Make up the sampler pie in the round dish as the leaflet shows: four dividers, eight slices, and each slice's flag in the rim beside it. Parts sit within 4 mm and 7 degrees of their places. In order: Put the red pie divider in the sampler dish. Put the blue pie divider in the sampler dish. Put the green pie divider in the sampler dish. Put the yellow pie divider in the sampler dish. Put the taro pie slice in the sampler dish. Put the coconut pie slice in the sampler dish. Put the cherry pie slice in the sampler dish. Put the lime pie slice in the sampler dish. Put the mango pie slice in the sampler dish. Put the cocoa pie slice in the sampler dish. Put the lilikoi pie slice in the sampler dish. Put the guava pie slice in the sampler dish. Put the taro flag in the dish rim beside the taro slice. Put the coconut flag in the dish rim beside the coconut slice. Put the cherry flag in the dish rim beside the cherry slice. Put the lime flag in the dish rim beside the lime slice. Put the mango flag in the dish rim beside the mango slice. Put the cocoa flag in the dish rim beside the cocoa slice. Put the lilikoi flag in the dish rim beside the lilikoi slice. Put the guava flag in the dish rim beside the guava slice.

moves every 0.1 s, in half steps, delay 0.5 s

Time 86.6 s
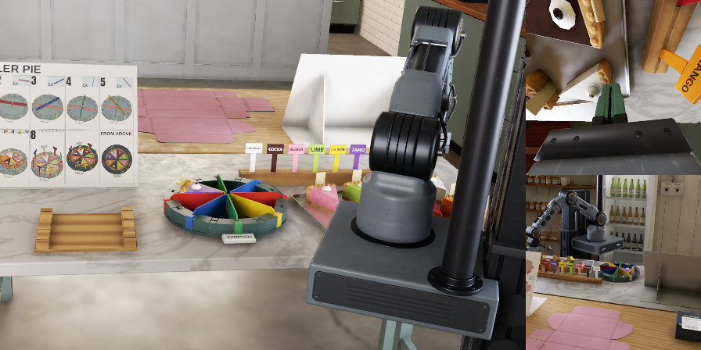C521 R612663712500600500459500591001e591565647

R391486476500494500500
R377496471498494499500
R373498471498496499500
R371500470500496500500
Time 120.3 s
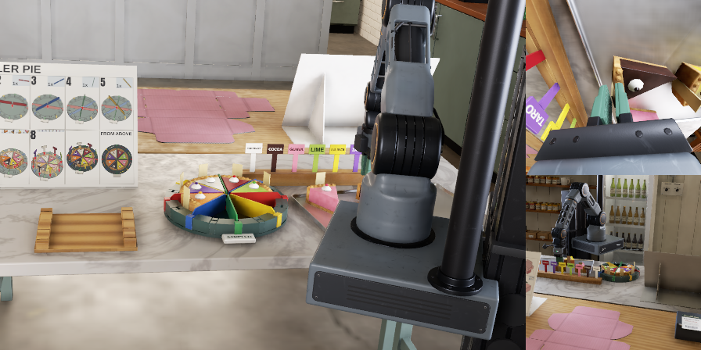C521 R576664696500600500537500407010e573552640

R467418478500472500500
R439430457500452500500
R416454439500430500500
R401480429498418499500
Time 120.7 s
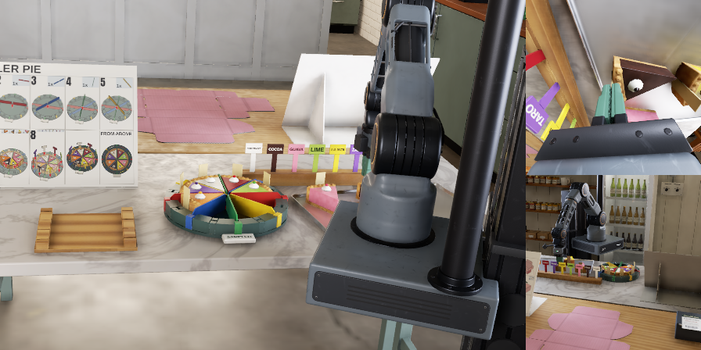C521 R576664696500600500537500407001e573552639

R394492425498412499500
R393500422497412501500
R392500421499410502500
R391500422499410502500
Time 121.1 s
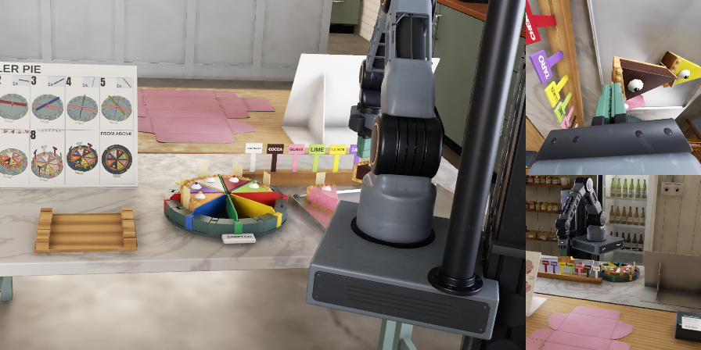C521 R568649691499600501555501417001e570543629

R391500422500410500500
R392500421498410499500
R392500421497410501500
R393500422499412502500
